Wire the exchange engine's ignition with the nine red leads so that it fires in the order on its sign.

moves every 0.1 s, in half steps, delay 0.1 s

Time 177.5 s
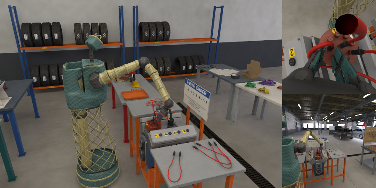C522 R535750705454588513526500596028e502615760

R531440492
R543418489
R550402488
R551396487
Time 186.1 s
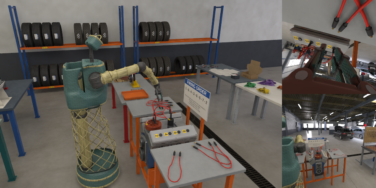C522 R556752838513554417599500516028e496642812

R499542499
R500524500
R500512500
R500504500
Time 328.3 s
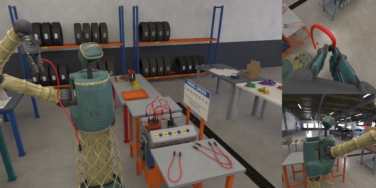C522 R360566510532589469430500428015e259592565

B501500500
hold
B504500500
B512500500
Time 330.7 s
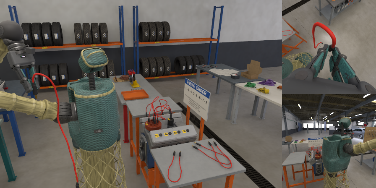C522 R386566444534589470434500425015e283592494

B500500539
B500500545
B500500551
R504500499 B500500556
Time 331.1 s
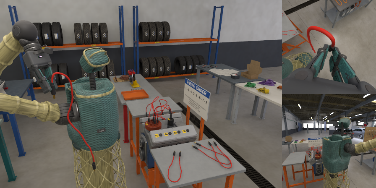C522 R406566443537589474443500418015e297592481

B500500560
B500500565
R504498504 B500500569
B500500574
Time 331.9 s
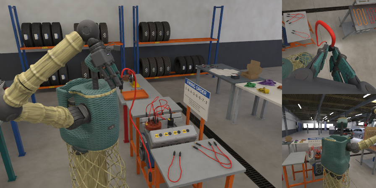C522 R472566457544589491480500402015e357592449

B500501584
B500501585
B500501585
B500501587
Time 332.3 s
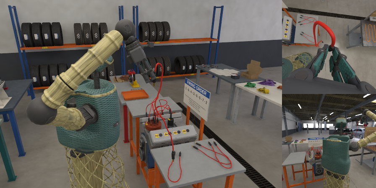C522 R512566482545589504508500400015e410592442

B500501585
B499501585
B499501582
B500501582
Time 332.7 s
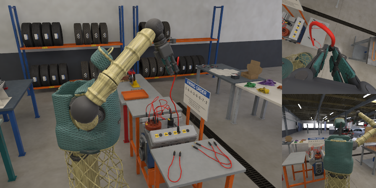C522 R538566509543589514530500405015e441592446

B500501578
B500501575
B499501572
B499501569
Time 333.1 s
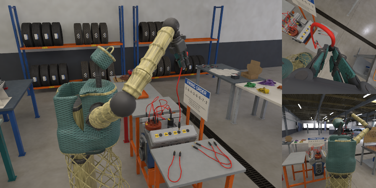C522 R558566544538589524552500415015e479592459

B500501566
B500501562
B499501555
R499498499 B499501551
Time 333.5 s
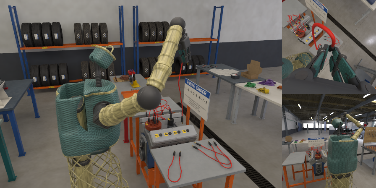C522 R568566575533589531568500427015e507592477

B500501546
R496498499 B500501540
B499501533
B499501528
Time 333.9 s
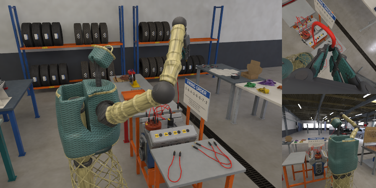C522 R571566598528589535577500437015e525592492

B500501523
B500501516
R500500500 B499501508
hold
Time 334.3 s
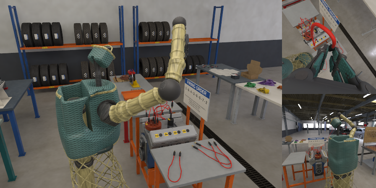C522 R571566610526589537582500442015e533592501

hold
hold
hold
B500500500
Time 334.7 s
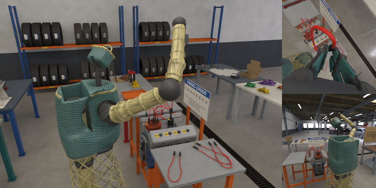C522 R571566610526589537582500443015e533592501

hold
hold
hold
hold
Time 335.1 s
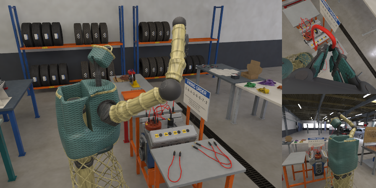C522 R571566610526589537582500443015e533592501

hold
hold
hold
hold
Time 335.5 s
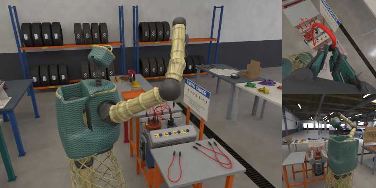C522 R571566610526589537582500443015e533592501

hold
hold
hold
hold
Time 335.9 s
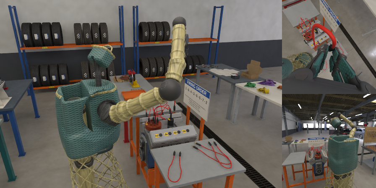C522 R571566610526589537582500443015e533592501

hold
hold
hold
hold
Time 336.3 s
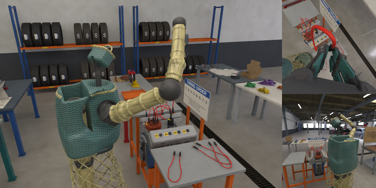C522 R571566610526589537582500443015e533592501

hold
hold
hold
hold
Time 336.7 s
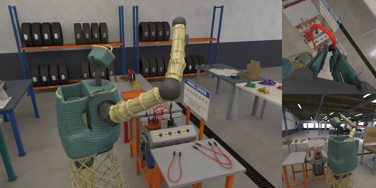C522 R571566610526589537582500443015e533592501

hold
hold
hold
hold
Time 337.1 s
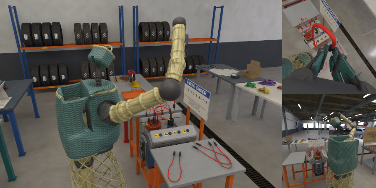C522 R571566610526589537582500443015e533592501

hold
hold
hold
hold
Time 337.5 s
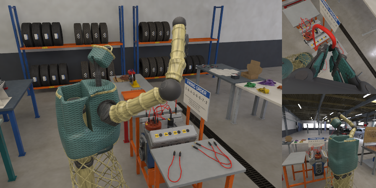C522 R571566610526589537582500443015e533592501

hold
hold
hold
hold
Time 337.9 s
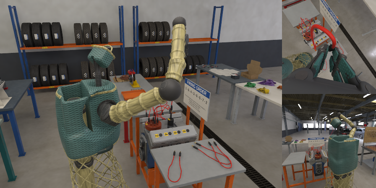C522 R571566610526589537582500443015e533592501

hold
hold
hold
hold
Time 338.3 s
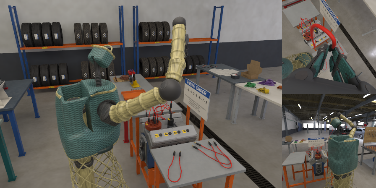C522 R571566610526589537582500443015e533592501

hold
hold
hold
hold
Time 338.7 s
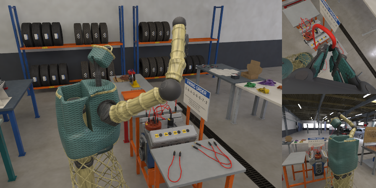C522 R571566610526589537582500443015e533592501

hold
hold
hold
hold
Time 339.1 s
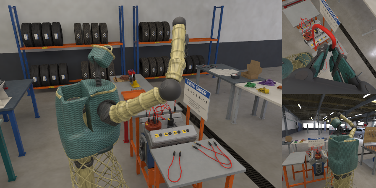C522 R571566610526589537582500443015e533592501

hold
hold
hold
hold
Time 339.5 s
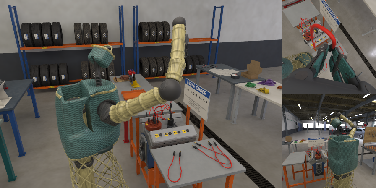C522 R571566610526589537582500443015e533592501

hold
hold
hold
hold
